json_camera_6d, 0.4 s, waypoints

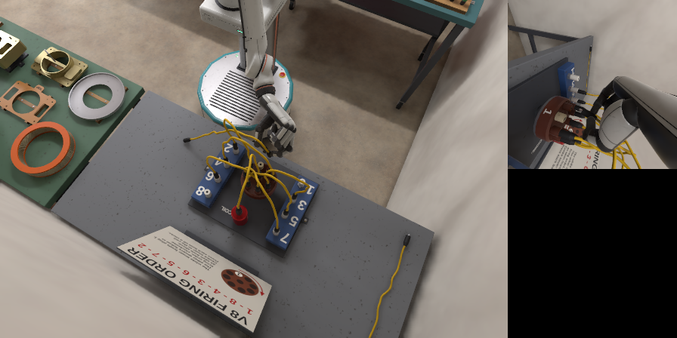R 46 -46 1032, -37 92 14, 91 39 -16, 0, tips 26 51 154, 26 81 156, 9 64 89, -15 62 79, -31 59 72. Base. Camera 1129, -1 -37 -93
{"arm": {"position": [0.046, -0.046, 1.032], "rotation": [0.201, -0.070, 0.977, 0.907, 0.391, -0.159], "gripper": 0.000, "thumb": [0.026, 0.051, 0.154], "index": [0.026, 0.081, 0.156], "middle": [0.009, 0.064, 0.089], "ring": [-0.015, 0.062, 0.079], "little": [-0.031, 0.059, 0.072]}, "base": [0.000, 0.000, 0.000]}

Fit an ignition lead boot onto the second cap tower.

{"arm": {"position": [0.047, -0.022, 1.041], "rotation": [0.200, -0.074, 0.977, 0.911, 0.381, -0.157], "gripper": 0.000, "thumb": [0.026, 0.065, 0.147], "index": [0.028, 0.067, 0.149], "middle": [0.009, 0.064, 0.089], "ring": [-0.015, 0.062, 0.078], "little": [-0.031, 0.060, 0.072]}, "base": [0.000, 0.000, 0.000]}
